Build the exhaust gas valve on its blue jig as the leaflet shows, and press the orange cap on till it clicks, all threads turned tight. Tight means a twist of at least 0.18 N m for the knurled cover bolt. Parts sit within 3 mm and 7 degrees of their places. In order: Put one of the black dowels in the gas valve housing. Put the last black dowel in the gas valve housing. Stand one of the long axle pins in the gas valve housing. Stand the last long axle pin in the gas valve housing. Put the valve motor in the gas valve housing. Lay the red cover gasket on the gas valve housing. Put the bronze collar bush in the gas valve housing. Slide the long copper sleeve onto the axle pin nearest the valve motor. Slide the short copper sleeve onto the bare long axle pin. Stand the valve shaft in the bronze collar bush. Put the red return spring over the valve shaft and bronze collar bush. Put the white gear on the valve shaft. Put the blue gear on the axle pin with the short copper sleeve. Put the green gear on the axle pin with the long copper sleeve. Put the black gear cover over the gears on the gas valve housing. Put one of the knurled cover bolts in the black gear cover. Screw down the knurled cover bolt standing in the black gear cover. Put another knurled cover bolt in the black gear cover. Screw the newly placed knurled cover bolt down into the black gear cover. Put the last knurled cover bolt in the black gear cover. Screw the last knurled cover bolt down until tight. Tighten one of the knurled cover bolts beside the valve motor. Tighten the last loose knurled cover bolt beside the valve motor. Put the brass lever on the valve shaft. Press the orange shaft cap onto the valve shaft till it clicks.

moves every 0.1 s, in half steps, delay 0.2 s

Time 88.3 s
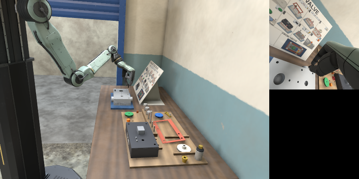C519 R497599567504598482598493483000t519546648i522568650m508554576r487552568e415578516

R501544498e498542499
R500540500e500540500
R500528500e501532503
hold
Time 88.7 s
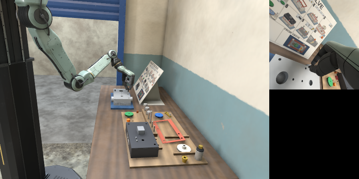C519 R497607567504598482598493483000t519546648i522568650m508554576r487552568e415586516

hold
hold
Rt502508498
hold
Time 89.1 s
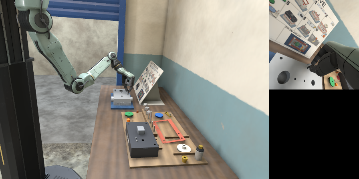C519 R497610567504598482598493483000t519546648i522568650m508554576r487552568e415590516

R498502499
R497508501
R497512501
R498512499
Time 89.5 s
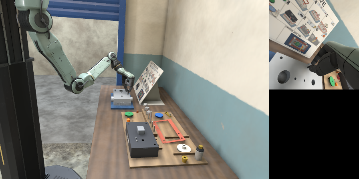C519 R497610567504598482598493483000t520546649i522568650m508554576r487552568e415590516

R500508500
R500504500
R500502500
hold
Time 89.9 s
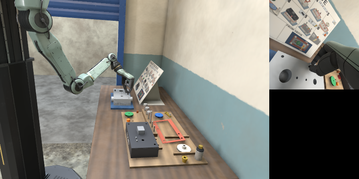C519 R497612567504598482598493483000t520546649i522568650m508554576r487552568e414590515

hold
R500504500
R500510500
R500510500
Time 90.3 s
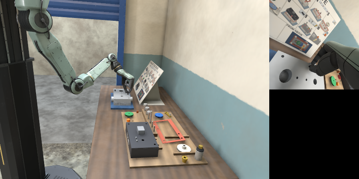C519 R497613567504598482598493483000t520546649i522568650m508554576r487552568e414590515

R500508500
hold
hold
hold
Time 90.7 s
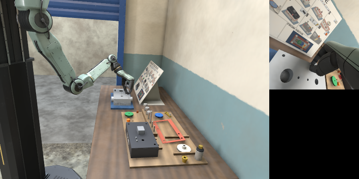C519 R497615567504598482598493483000t520546649i522568650m508554576r487552568e414590515

Rt501504499i501496499
Rt499500500i500499500
Rt500499500i500501500
hold
Rt501499500i500501500
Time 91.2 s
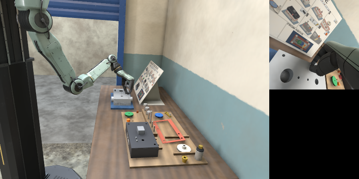C519 R497615567504598482598493483000t520545649i522569651m508554576r487552568e414590515

Ri500501500
Rt500494500i499505500m500500501r500500501
R500498500t500492500i499505500m500500502r500498505
R499480497t499491500m500499508r500499506
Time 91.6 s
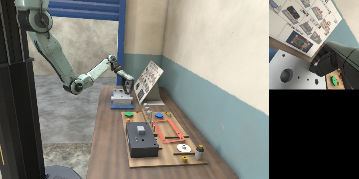C519 R497614567504598482598493483000t520544649i522570651m508554576r487552568e414590515

R499460490500502500500t500496500m500499506r500499506
R500458463500508500500t500501500m500497506r500499506
R502466430503514499500t500502500m500498505r500498505
R505480400504518500500r500498504
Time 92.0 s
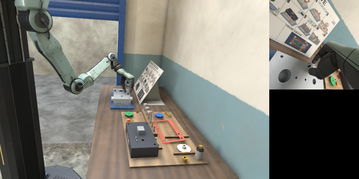C519 R496610566504598482598493483009t519535649i521575651m508553582r487551574e414590515

R509490381504522500500
R513498374503524499500m500501502
R517504375504524497500
R523506377504524497500
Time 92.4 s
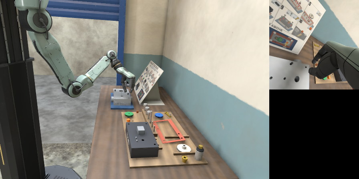C519 R497605546502599485595493470007t520537649i521575651m508550587r487548579e413593507

R527504378501526498500m499501501
R531504378501526498500
R537504381502524497500m500501501
R541504381502524497500
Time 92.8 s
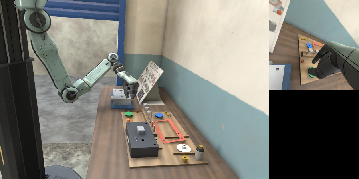C519 R502606519501599488588493453007t520537649i521575651m508552589r487548580e412597496

R546504381502526497500
R551504384502524497500
R553504388503524495500
R559504391503524495500
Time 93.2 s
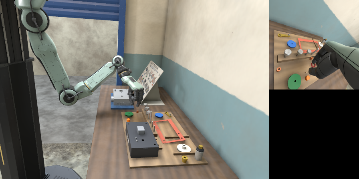C519 R510606493501600491577494437008t520537649i521575651m508552590r487548580e415597489

R562504393500524496500
R563506400500522496500
R559510411501520494500
R545514436500514496500
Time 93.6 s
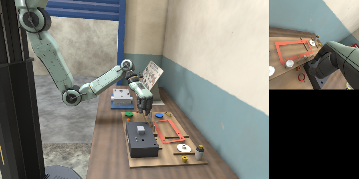C519 R522607469502600494565494424008t520537649i521575651m508552590r487548580e424594483

R529516461499508497500
R514510483499504497500
R505504496
hold
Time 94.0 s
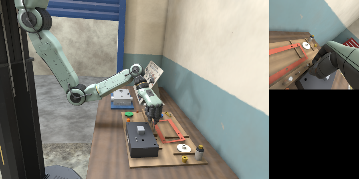C519 R532610454503600495556494417008t520537649i521575651m508552590r487548580e431591479

hold
hold
hold
hold
hold
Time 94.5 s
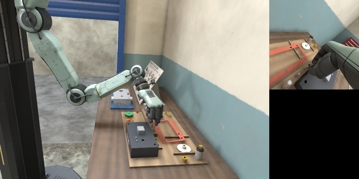C519 R533611454504600494555493417008t520537649i521575651m508552590r487548580e431591479

R510516506i500497499
R516530511t500505499i501493498m500500499r500500499
R511532509t500502500i500497500m499500500r500500501
R503522502t500501500i500499500r500500501
R500510500t500504499i500497499m500500498r500500498
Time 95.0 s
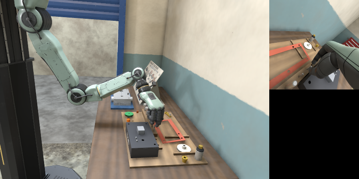C519 R535615455504600494555493417003t520540648i521571649m508552589r487548579e432590479

Rt500501500i500501500m501500500r500500499
R500502500
Rm500500501r500500501
hold
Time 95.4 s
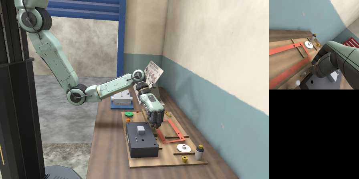C519 R535617455504600494555493417001t520542648i521570650m508552589r487548579e431591479

hold
Rt500503500i500497500
Rt500505500i500496500
Rt500505500i501495500
Rt500504500i501495500
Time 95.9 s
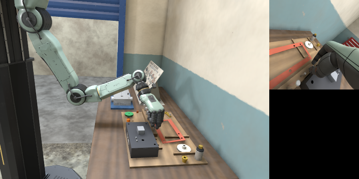C519 R535617455504600494555493417000t520542649i521570650m508553589r487548579e431591479

Rt500504500i501495500
Rt500502499i500498499
Rt501506497i501495497m500500497r500501497
Ri501495497m500500496r500500496
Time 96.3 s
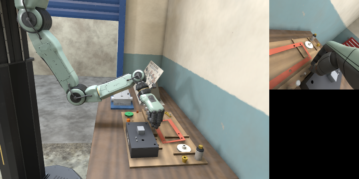C519 R535617455504600494555493417000t519546649i522567651m508552589r487548579e431591479

R500490500t501507498i501493498m500500496
R500472500m500500496r500500497
R500460500m500500496r500500497
R500454500m500500496r500500497
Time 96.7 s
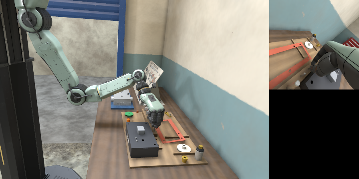C519 R535616455504600494555493417000t519547648i522566650m508553585r487548575e431591479

R493448508500498500500m500500496r500501497
R480440523500494500500m500500496r500501497
R463444546500488500500t501507498m500500497r500501497
R446456573499482502500m500501497r500501497
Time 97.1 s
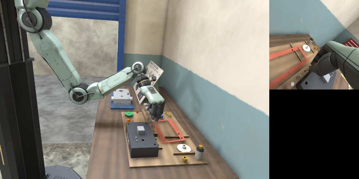C519 R534605456505600494556493418000t519546648i522566650m508553580r487549571e434589479

R434468589499476502500
R432478597499474502500r500502499
R433486600501474503500
R436492602501474503500
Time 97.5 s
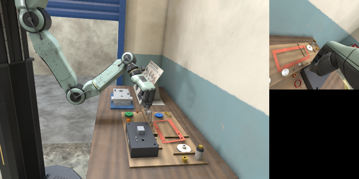C519 R522596473506600494568492427000t519547648i522566650m508554576r487550568e428592484

R440496604502474501500
R441496607502472501500
R444496608501472503500
R449496609501472503500
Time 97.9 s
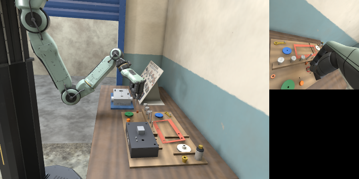C519 R508594495507600495581491442000t519547648i522566650m508554576r487552568e418596489

R452496611501472503500
R454496612503472504500
R457496614503472502500
R461496616502472501500
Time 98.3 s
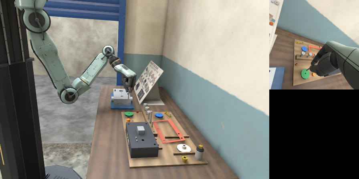C519 R497593519507600496591492459000t519547648i522566650m508554576r487552568e412597495

R465496616502472501500
R469498618502472501500
R473502618502472501500
R477508620502472501500
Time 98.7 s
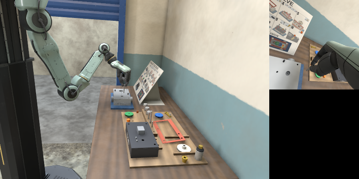C519 R489592544508600498597492479000t519547648i522566650m508554576r487552568e410596502

R480520610502474501500
R486532600502476501500t503507498r500500499
R490540572502482501500
R495542538
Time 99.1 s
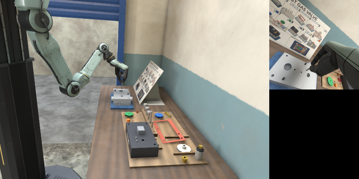C519 R485595568507600499600493498000t519547648i522566650m508554576r487552568e410593511

R498534515503496499500
hold
Rt500506498i500494498
Rt499501500i500498500m500500501r500499502
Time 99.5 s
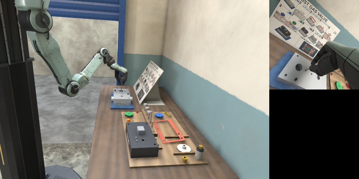C519 R484602576507600499600493505000t521547648i522566650m508554576r487552567e408593512

Rt499502499m500500503r500499503
Rt499498501i500501501m500499513r500497512
R500502500t499502501i500498500
R502506501
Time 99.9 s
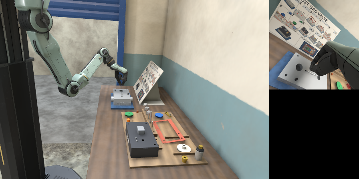C519 R484602576507600500600493505000t520548648i522564650m508554579r487551570e408594511

R503510502t500502499i501496499
R503512502t500507498i501491498m500500498r500500498
R502508501t500504498i501494498m500500496r500500496
hold
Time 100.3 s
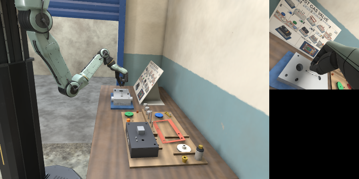C519 R484604577507600500600493505000t520548649i522564650m508553589r487549579e408594511

R500500500i501495499m500500496r500500497
Rt500503500i500499500
Rt499489502i498515503m500500499
Rt500472504i498535503m500500503r500500501
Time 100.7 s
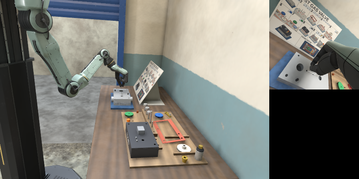C519 R484604577507600500600493505000t520548649i522563650m508553584r487549575e408594511

Rt501456502i498548500m500500505r500500504
Rt501453497i499543496m500500503r500500505
Rt500468495i500524496m500500503r500500504
Rt500483496i500513497
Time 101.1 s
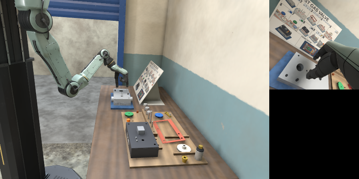C519 R485605577507600500600493505048t520512653i520605653m508553587r487548577e408594511

Rt500493498
hold
Rt499500500i500498500
R501506489508500502500t500504501i500495501
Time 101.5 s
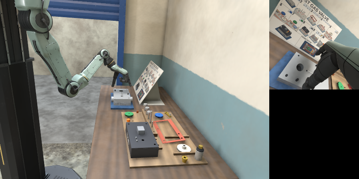C519 R485604577507600500600493505081t520488648i520623649m508553589r487549580e408594511

R503514479520498505500t500508501i500493500
R506524464536498506500t500510501i500494499
R507532451545498509500t500510500i500494499
R506534448548498508500t500510500i500493500
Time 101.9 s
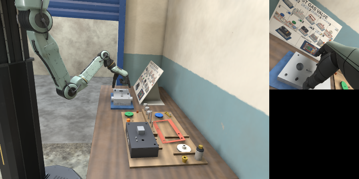C519 R485607574505599510600494505071t520494649i520614651m508553589r487549580e407595506

R506530456544500506500t500510500i500492500
R505524466536500506500t500509499i500490495
R503518474525500505500t500510493i500490489
R501512487512502502500t501511486i501490485
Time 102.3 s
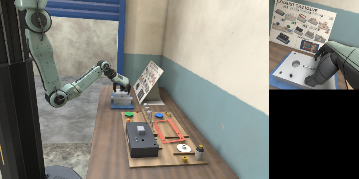C519 R486613566499591542600499505053t520507649i520604650m508553589r487549580e397601489

Rt501509484i499499502
R500502500500500500500t501506488i499506509
Rt501506493i499505508
Rt501508497
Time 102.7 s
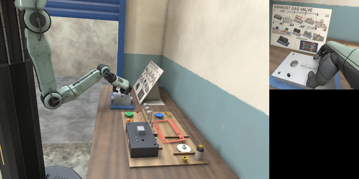C519 R486614564498586550600500504036t521521633i520597643m508553589r487549580e393601484

Rt501510499
hold
Rt500503500
hold
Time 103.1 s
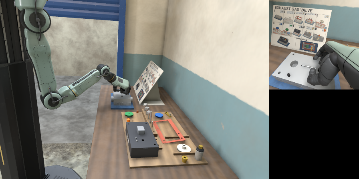C519 R486614563498586550600499505025t522530629i520596647m508553589r487549580e393601484

hold
Rt499490504i500501500r500500499
Rt499493503i500497499m500500496r500500497
Rt499496502r500500496
Rm500500496r500500496
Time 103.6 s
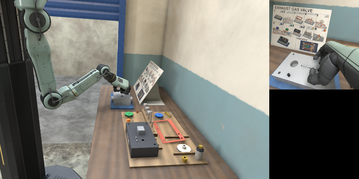C519 R486614563498586550600499505028t522527631i520595647m508553589r487549579e393601484

Ri500499500m500500496r500500497
Rm500500496r500500497
Rm500500496r500500497
Rm500500496r500501497
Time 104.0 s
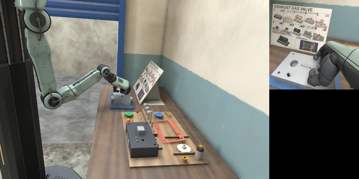C519 R486615563498587550600500505028t521526632i520592646m508553583r487549574e393601484

Rt500496499i499505497m500500509r500500507
Rt501499497i500502491
Rt501503497i501498486
Rt501508498i502493488
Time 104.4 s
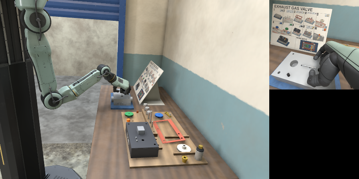C519 R486615563498587550600500505030t521524632i520594644m508552585r487548576e393601484

Rt500507499i502491494
Ri501490498
Rt500502500i501490500
Rt501503500
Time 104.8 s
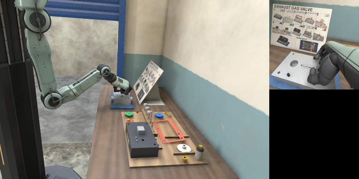C519 R486615563498587550600500505019t522531629i522585631m508553590r487549580e393601484

Rt501506500i501495500
Rt500500499i500499500
Ri501496499m500500498r500500498
Rt500498500i500498500m500499500r500499500
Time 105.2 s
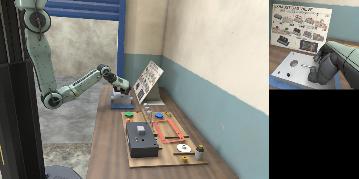C519 R486615563498587550600500505010t523536629i524576631m508553590r487549580e393601484

Rt500503500i500498500r500500501
Ri500499500m500500501r500500501
Rt500504500
R500502500t500500499i500498500m500500499
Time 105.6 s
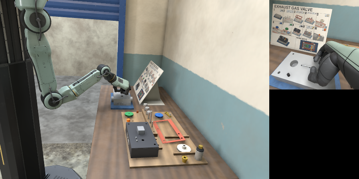C519 R486615563498587550600500505009t522535628i524574631m508552590r487548580e393601484

R500510500t500500501i500499500m499500500
R501520498t500499500
R501520498t500502500i500498499m500500499r500500499
R501514498t500501500i500501500m501500500r499500500
